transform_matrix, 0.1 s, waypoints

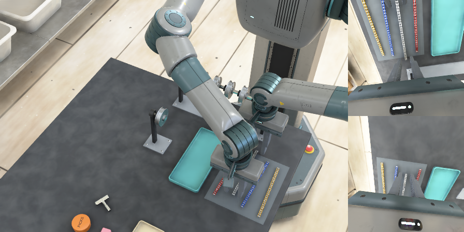R 618 144 28, -9 -1 -100, 6 -100 0, 28. L 451 134 28, -4 0 -100, 6 -100 0, 28. Camera 1279 389 1169, -54 -36 -77, -54 84 -2
right matrix: 0.994 0.064 -0.088 0.618 0.063 -0.998 -0.007 0.144 -0.088 0.002 -0.996 0.028; gripper: 0.028
left matrix: 0.997 0.062 -0.043 0.451 0.062 -0.998 -0.003 0.134 -0.043 0.000 -0.999 0.028; gripper: 0.028

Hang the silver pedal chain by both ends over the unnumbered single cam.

right matrix: 0.995 0.059 -0.080 0.618 0.058 -0.998 -0.006 0.143 -0.081 0.001 -0.997 0.014
left matrix: 0.997 0.063 -0.041 0.451 0.062 -0.998 -0.004 0.133 -0.041 0.001 -0.999 0.015
